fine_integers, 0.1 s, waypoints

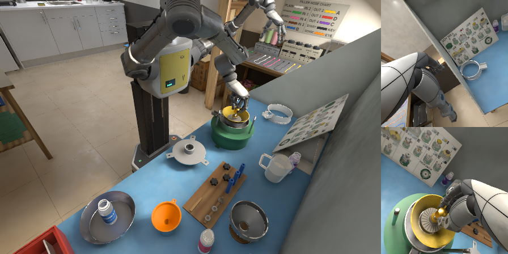R 510 55 972, 1 1 -100, 100 0 1, 17, tips 16 33 134, 26 67 135, 7 65 135, -12 47 60. L 386 555 1196, 0 0 -100, -100 0 0, 104, tips 9 10 133, 25 -112 135, 7 -113 135, -11 -113 131. Base. Camera 812 -668 1464, -48 59 -65, 74 67 7
51028,5497,97196,22154,22215,213,1684,1569,3289,13372,2621,6659,13530,674,6528,13520,-1154,4709,6005,38566,55521,119621,22196,-22195,-3,10370,876,995,13308,2490,-11244,13485,651,-11259,13530,-1134,-11327,13128,0,0,0

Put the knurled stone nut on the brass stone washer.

50983,5448,97136,22157,22213,212,265,1669,6289,12172,2284,5052,12923,564,5056,12815,-1157,4656,6042,38550,55453,119659,22205,-22207,1,10370,876,995,13308,2490,-11244,13485,651,-11259,13531,-1134,-11327,13128,45,4,1
